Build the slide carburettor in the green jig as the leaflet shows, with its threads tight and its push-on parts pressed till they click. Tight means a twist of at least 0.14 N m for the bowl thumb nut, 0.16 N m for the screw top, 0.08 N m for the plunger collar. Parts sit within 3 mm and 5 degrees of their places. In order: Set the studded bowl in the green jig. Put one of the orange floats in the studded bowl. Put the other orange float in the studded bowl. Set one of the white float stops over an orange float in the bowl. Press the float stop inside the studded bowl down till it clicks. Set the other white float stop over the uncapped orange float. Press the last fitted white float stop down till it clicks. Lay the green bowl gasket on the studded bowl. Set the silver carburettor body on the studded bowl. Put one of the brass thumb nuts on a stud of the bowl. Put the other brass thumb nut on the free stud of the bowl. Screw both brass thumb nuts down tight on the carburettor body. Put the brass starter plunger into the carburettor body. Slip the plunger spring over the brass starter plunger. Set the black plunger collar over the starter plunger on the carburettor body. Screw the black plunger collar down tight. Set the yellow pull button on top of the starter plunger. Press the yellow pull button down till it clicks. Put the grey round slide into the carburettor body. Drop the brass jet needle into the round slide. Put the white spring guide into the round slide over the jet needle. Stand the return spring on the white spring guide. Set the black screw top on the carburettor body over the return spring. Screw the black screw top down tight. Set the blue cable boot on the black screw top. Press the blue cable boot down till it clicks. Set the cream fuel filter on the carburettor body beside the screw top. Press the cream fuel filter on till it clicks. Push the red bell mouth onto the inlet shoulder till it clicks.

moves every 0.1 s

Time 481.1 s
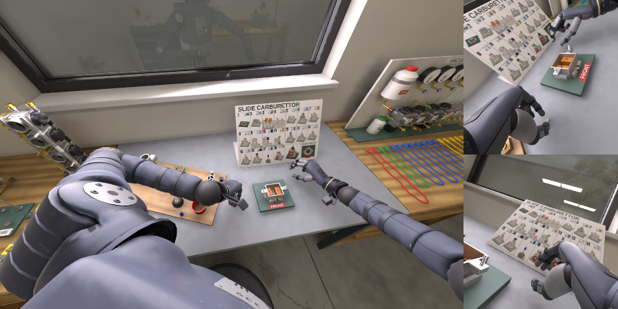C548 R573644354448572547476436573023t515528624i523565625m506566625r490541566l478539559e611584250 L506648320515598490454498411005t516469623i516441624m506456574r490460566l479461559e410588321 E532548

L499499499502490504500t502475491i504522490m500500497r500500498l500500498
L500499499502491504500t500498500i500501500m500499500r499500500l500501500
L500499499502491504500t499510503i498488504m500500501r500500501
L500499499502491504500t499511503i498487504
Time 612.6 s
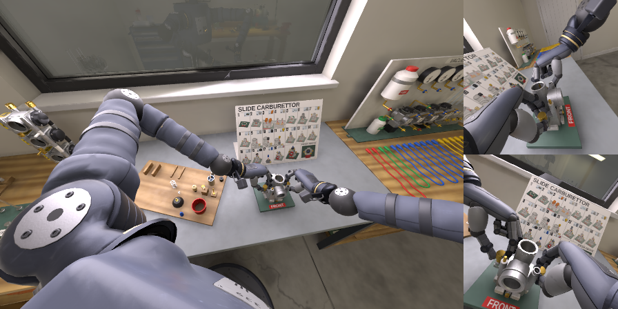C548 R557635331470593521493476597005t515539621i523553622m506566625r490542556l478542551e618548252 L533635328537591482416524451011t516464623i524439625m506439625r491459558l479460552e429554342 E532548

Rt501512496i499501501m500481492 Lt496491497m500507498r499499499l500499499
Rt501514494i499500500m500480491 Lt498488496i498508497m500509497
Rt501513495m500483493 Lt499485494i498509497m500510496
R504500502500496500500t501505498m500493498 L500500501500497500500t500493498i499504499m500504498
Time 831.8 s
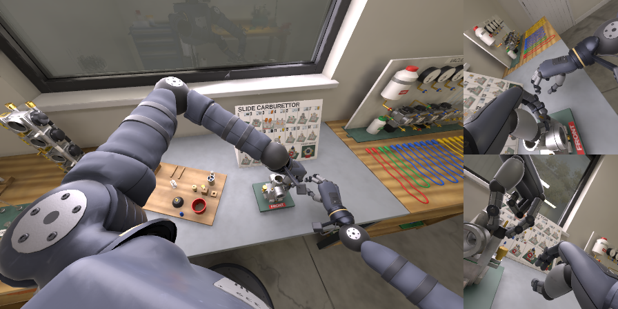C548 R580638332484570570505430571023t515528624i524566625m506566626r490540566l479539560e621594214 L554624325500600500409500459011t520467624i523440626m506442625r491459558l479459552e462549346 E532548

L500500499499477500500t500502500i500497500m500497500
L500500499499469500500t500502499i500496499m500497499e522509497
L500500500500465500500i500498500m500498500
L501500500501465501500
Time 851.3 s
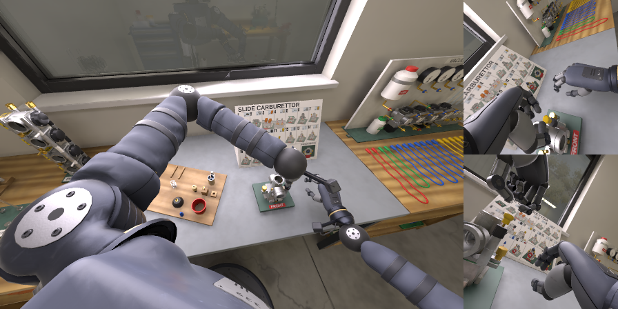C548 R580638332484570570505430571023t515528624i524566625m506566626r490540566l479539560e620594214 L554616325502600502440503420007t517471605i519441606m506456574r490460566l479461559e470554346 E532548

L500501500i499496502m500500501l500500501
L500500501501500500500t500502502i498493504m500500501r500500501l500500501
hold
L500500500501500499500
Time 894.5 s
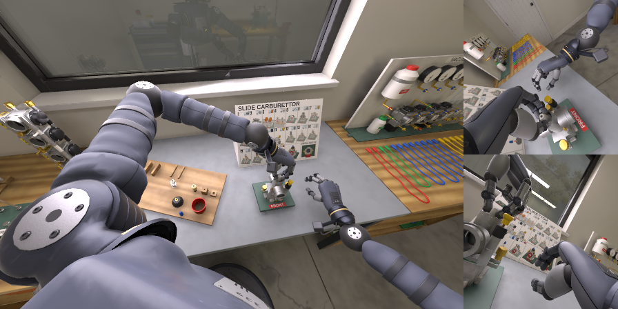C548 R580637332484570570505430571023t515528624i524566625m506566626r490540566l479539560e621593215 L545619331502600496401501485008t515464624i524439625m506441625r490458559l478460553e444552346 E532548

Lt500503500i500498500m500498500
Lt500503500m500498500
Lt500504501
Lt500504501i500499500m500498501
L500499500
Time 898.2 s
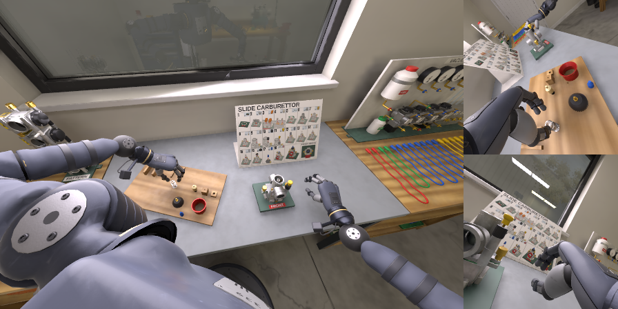C548 R580638332484570570505430571023t515528624i524566625m506566626r490540566l479539560e621594215 L437638340500600500401500485030t515476624i524431626m506430625r490460566l479461560e375555280 E532548

hold
L500500500
hold
L501501500
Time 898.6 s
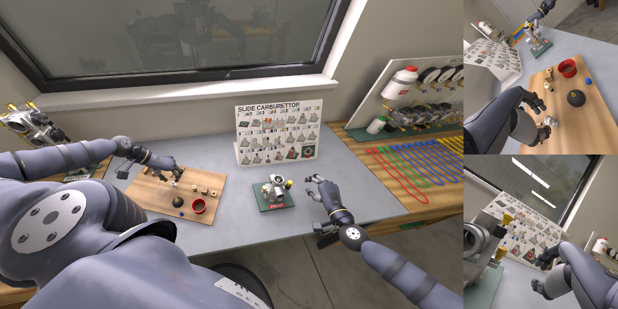C548 R580638332484570570505430571023t515528624i524566625m506566626r490540566l479539560e621594215 L436638340500600500401500485030t515476624i524431626m506430625r490460566l479461560e375555280 E532548

L501506500
L500511500
L500511500
L500509500
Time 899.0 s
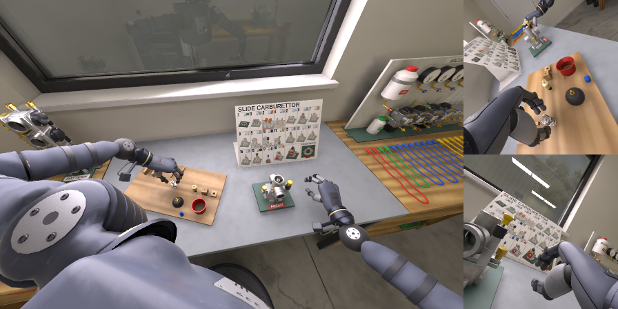C548 R580638332484570570505430571023t515528624i524566625m506566626r490540566l479539560e621594215 L436642340500600500401500485030t515476624i524431626m506430625r490460566l479461560e376555282 E532548

L500506500
hold
hold
hold
Lt500495500i500506500m500505500
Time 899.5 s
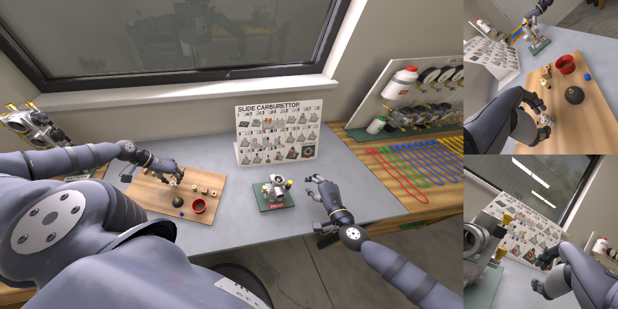C548 R580638332484570570505430571023t515528624i524566625m506566626r490540566l479539560e621594215 L436643341500600500401500485030t515476624i524431626m506431625r490460566l479461560e376555283 E532548

hold
Lt500495500i500506500m500505500
Lt500495500i500507500m500505500
Lt500496500i500506500m500505500
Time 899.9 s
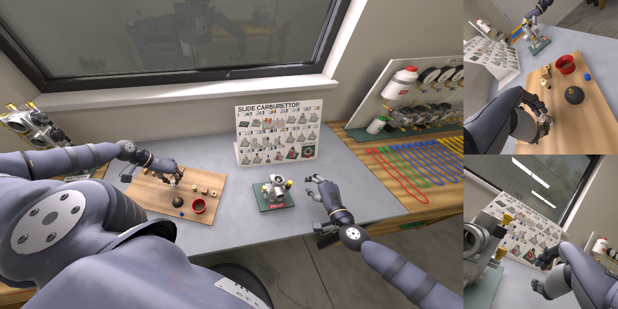C548 R580638332484570570505430571023t515528624i524566625m506566626r490540566l479539560e621594215 L436643341500600500401500485018t515470624i524438626m506436625r490460566l479461560e376555283 E532548

Lt500496500i500507500m500505500
Lt500501500i499501499m500505500
Lm500505500
Lt500496499i499504499m500501499
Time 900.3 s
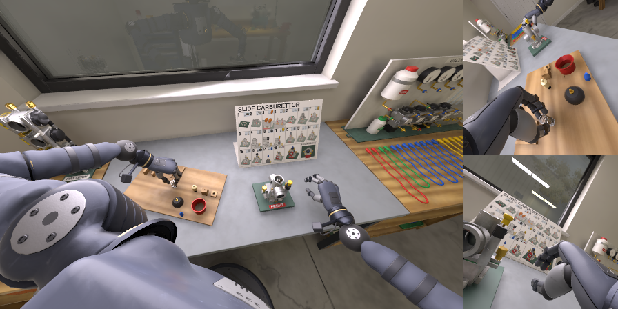C548 R580638332484570570505430571023t515528624i524566625m506566626r490540566l479539560e621594215 L436643341500600500401500485015t515471625i524441626m506442626r490460566l479461560e376555283 E532548

Lt501490498i499507499m500501499r500500498l500500499
Lt500491498i500506499m500500499r500500497l500500497
hold
Lt501493498r500500497l500500497
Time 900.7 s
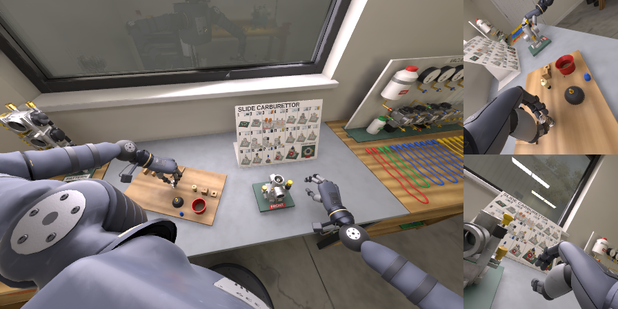C548 R580638332484570570505430571023t515528624i524566625m506566626r490540566l479539560e621594215 L436643341500600500401500485012t514469625i525442626m506441625r490460563l479461557e376555283 E532548

Lm500502499l500499498
hold
L500497500t502494499r500499499
L500491500
L500485499
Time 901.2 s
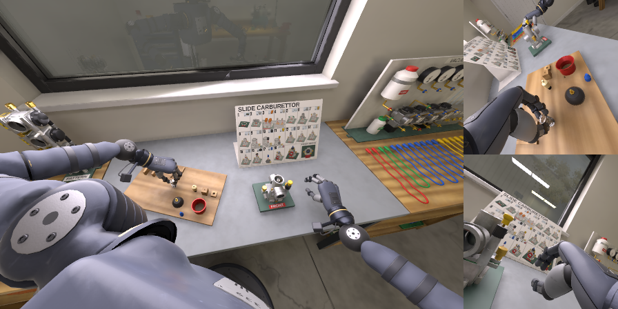C548 R580638332484570570505430571023t515528624i524566625m506566626r490540566l479539560e621594214 L436642341500600500401500485012t514469625i525442626m506441625r490459561l478460555e376555282 E532548

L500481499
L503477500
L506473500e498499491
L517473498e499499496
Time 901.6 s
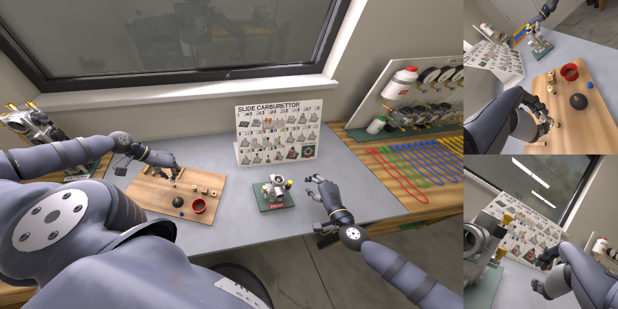C548 R580638332484570570505430571023t515528624i524566625m506566626r490540566l479539560e621594215 L437632340500600500401500485012t514469625i525442626m506441625r490459561l478460555e375554278 E532548

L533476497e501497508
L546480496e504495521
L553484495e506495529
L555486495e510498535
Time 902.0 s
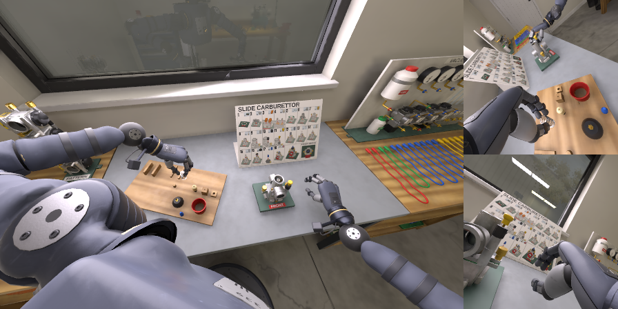C548 R580638332484570570505430571023t515528624i524566625m506566626r490540566l479539560e621594215 L455623339500600500401500485008t515467624i524445625m506442625r490459561l478460555e376552285 E532548

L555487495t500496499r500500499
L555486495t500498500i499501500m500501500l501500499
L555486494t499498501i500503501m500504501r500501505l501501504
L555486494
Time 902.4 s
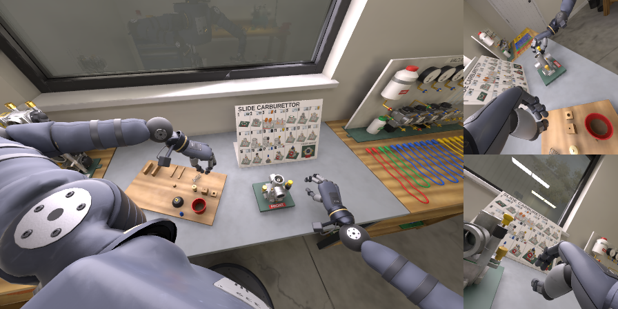C548 R580638332484570570505430571023t515528624i524566625m506566626r490540566l479539560e621594215 L478617337500600500401500485002t515462624i523447625m506444625r490460561l479460556e384552304 E532548

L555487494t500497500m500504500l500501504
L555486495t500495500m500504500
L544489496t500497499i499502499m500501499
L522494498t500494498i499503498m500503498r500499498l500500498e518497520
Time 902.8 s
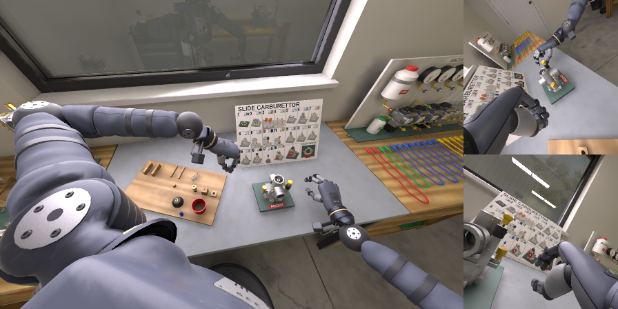C548 R580638332484570570505430571023t515528624i524566625m506566626r490540566l479539560e621594214 L498612335500600500401500485000t515460624i524449626m506448625r490460566l479461559e398552322 E532548

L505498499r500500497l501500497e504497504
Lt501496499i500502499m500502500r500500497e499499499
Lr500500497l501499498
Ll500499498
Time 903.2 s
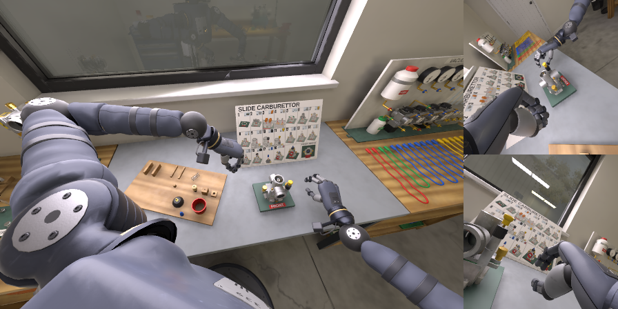C548 R580638332484570570505430571023t515528624i524566625m506566626r490540566l479539560e621594215 L501611334500600500401500485000t515458624i524450625m506449625r490460563l479461556e399551324 E532548

hold
Lt500499500i500498501m500502499
Lt500514503i502484504m499509489
Lt500527504i497463503m499513471r500500502l500500501
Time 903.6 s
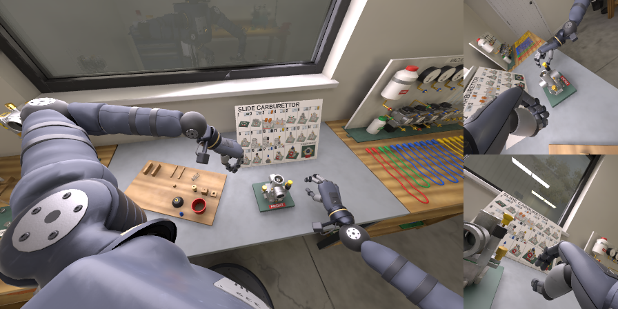C548 R580638332484570570505430571023t515528624i524566625m506566626r490540566l479539560e621594215 L501612334500600500401500485000t515461625i525445627m506451623r490460561l479460555e399551324 E532548

Lt498539501i494456499m500509458l500500502
Lt501536498i493466496m501498462r500500504l500500503
Lt500529495i495478495r500500502l500500502
Lt501517496i495489497r500500502l500500502
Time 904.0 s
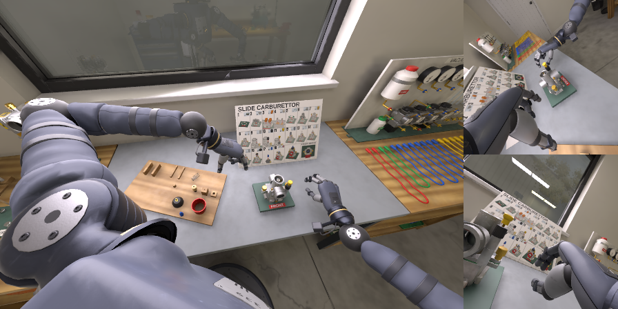C548 R580638332484570570505430571023t515528624i524566625m506566626r490540566l479539560e621594215 L501612334500600500401500485060t515503625i519400625m506457576r490460565l478460558e399551324 E532548

hold
Lr500500501
Ll501501501
Lt500501500
hold
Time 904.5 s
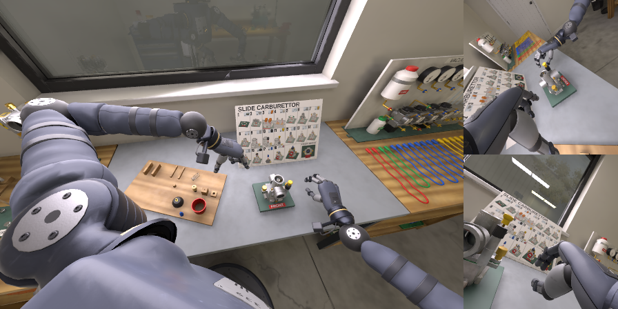C548 R580638332484570570505430571023t515528624i524566625m506566626r490540566l479539560e621594215 L501612334500600500401500485071t515512623i515396624m506457574r490460566l479461560e399551324 E532548

hold
hold
L500492500t500493501i500507501
L499485500t500488501i500512501
L495484503498502500500t500488501i500512501
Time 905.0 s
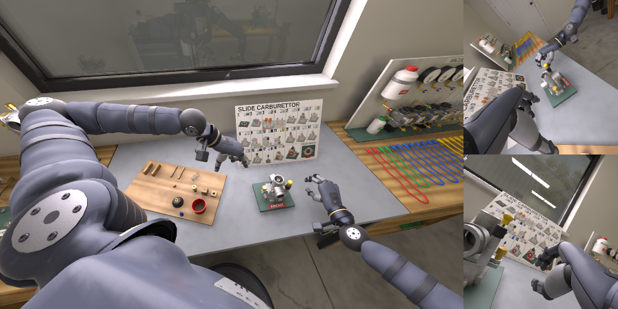C548 R580638332484570570505430571023t515528624i524566625m506566626r490540566l479539560e621594214 L501609334500600500401500485065t515509624i515401626m506457574r490460566l479461560e398551323 E532548

L489490506496504501500t500487500i500507499
L484501509493506502500t500487500i500508499
L481511511490508502500t500487500i500510500
L478519513488509501500t500488500i500511500
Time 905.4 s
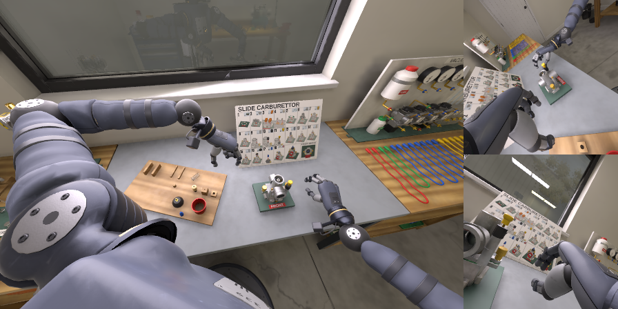C548 R580638332484570570505430571023t515528624i524566625m506566626r490540566l479539560e621594215 L495608337498599490400497493039t515490624i515415625m506457574r490460566l479461560e396551321 E532548

L476523514487510501500t500489500i500512500
L474525514487511502500t500490500i500511500
L474526514487512502500t500496499i500506499
L474527515487511502500t502478494i503524493m500500497r500500498l500500498
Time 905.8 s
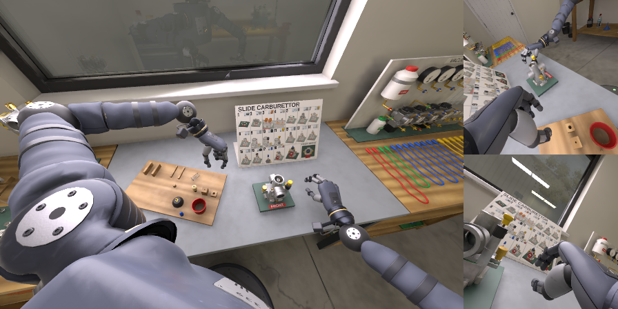C548 R580638332484570570505430571023t515528624i524566625m506566626r490540566l479539560e621594215 L484618343493596472401495509021t515479624i515428625m506457574r490460566l479461560e398553323 E532548

L474527515488511502500t500498500i500502500m500499500r499500500l500499500
L474527514488511503500t501485497i502516496m500500499r500500499l500500499
L474527514488511503500t499509503i498489503m500500502r500500501l500500501e522507518
L475527514488511502500e526510519
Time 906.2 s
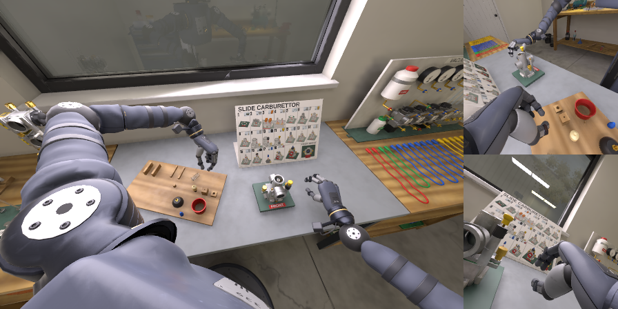C548 R580638332484570570505430571023t515528624i524566625m506566626r490540566l479539560e621594215 L473629348484588456404495526003t516467622i517441623m506456573r490460565l479461559e406556329 E532548

L476525515488511502500
L478524512489510502500
L480521511491508502500
L484516509493506502500
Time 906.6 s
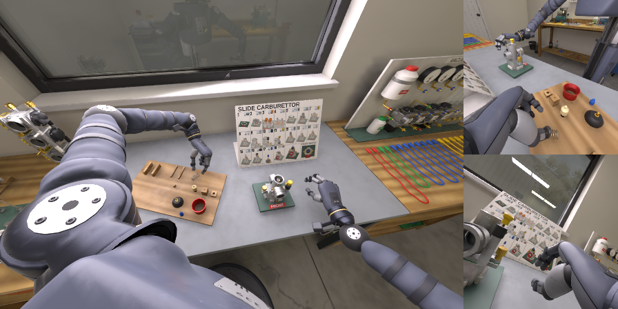C548 R580638332484570570505430571023t515528624i524566625m506566626r490540566l479539560e621594214 L464638353476581446408499539018t515476625i515430625m506456575r490460566l479461559e417563336 E532548

L488512506494505501500
L494507503497503501500
hold
hold
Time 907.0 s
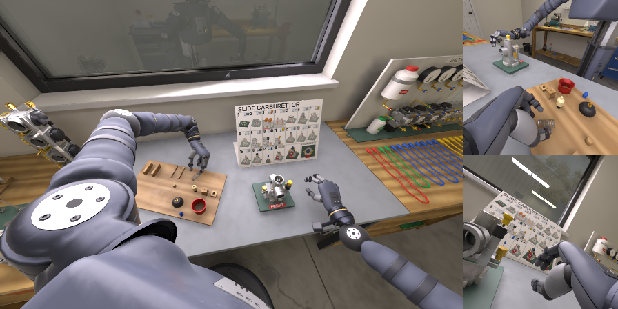C548 R580638332484570570505430571023t515528624i524566625m506566626r490540566l479539560e621594214 L459643355472576442410500544019t515477625i515430625m506456575r490460566l479461559e422567337 E532548

hold
L500500500500503500500
L501501500500507500500
L503502499500510500500
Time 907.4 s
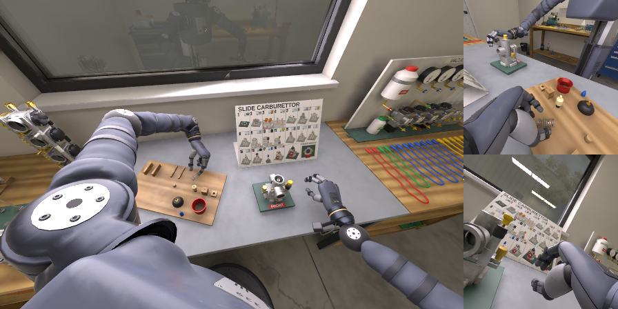C548 R580638332484570570505430571023t515528624i524566625m506566626r490540566l479539560e621594215 L459643355470577443412500547019t515477625i515430625m506456575r490460566l479461559e424567338 E532548

L504502498500513500500
L504502498500515500500
L503504498500516500500
L502507498500514500500e516502505
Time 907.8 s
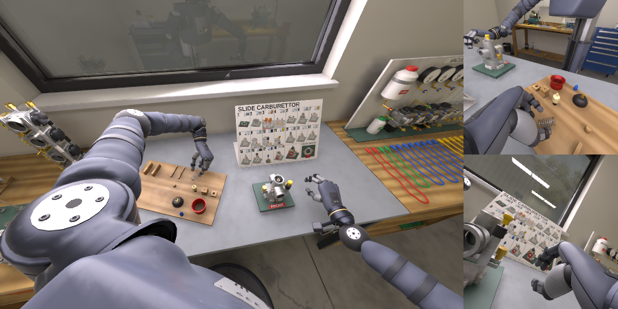C548 R580638332484570570505430571023t515528624i524566625m506566626r490540566l479539560e621594215 L460644354458577451424500565019t515477625i515430625m506456575r490460566l479461559e430568340 E532548

L502511498500510500500e515503504
L502513499
L500514500
L500509500
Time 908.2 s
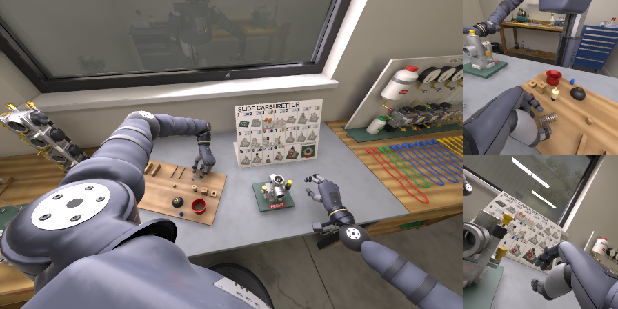C548 R580638332484570570505430571023t515528624i524566625m506566626r490540566l479539560e621594215 L461649354454576455430500572019t515477625i515430625m506456575r490460566l479461559e435571341 E532548

hold
hold
hold
Lt500493500i500505500
hold
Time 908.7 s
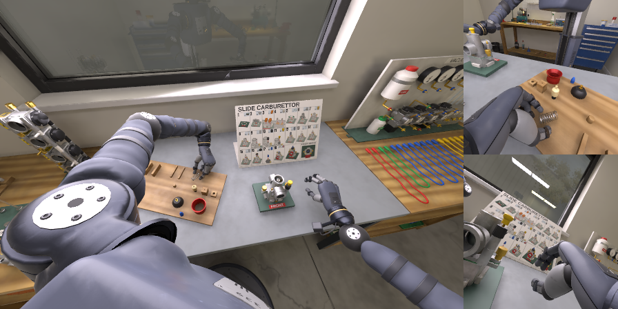C548 R580638332484570570505430571023t515528624i524566625m506566626r490540566l479539560e621594215 L461650354454577455430500572015t516474625i515432625m506457574r490460566l479461559e435571341 E532548

Li500505500
Lt499495500i500505500
Lt499495500i500505500
Lt499495500i500505500
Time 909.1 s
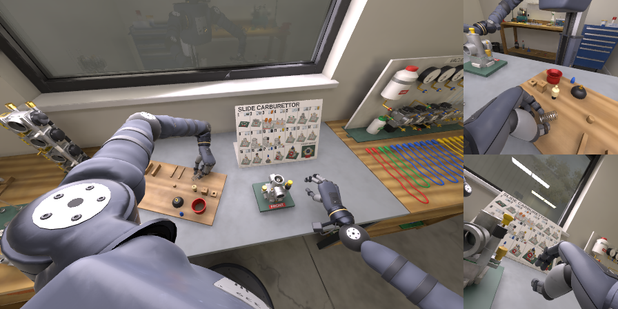C548 R580638332484570570505430571023t515528624i524566625m506566626r490540566l479539560e621594215 L461650354454577455430500572007t515469625i515437626m506457574r490460566l479461559e435571341 E532548

Lt499498499i500502499
Lt500494498i501506498m500500498r500500499l500500499
Lt500492497i501508497m500500497r500500497l501500497
Lt501494498i501505499
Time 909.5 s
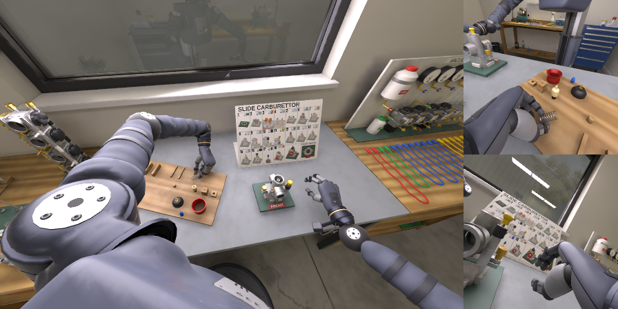C548 R580638332484570570505430571023t515528624i524566625m506566626r490540566l479539560e621594215 L461650354454577455430500572006t515468624i515438625m506456572r490460564l479461558e435571341 E532548

Lt500495499m500500497r500500497
Lm500500497r500499498l500499498
Lt500496499m500500497r500499498
hold
hold
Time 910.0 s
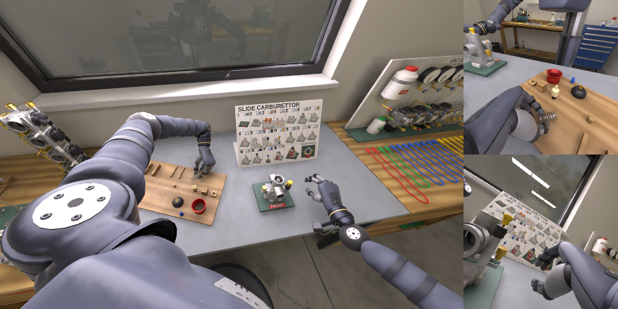C548 R580638332484570570505430571023t515528624i524566625m506566626r490540566l479539560e621594215 L461650354454577455430500572006t515468624i516438626m506456569r490459561l479460555e435571341 E532548

L500496500
L500492500
L500490500
L499489500
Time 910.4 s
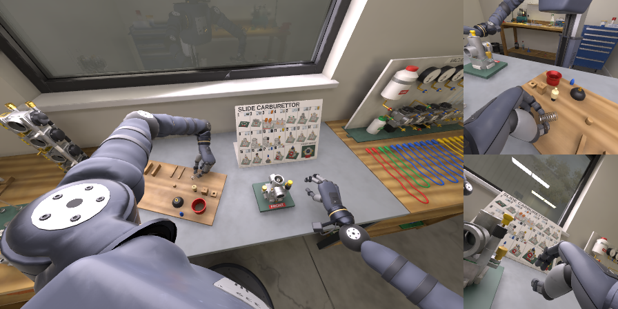C548 R580638332484570570505430571023t515528624i524566625m506566626r490540566l479539560e621594215 L461648354454577455430500572006t515468624i516438626m506456569r490459561l479460555e434570341 E532548

L500484500
L501480500
L503475499
L507472498500501499500
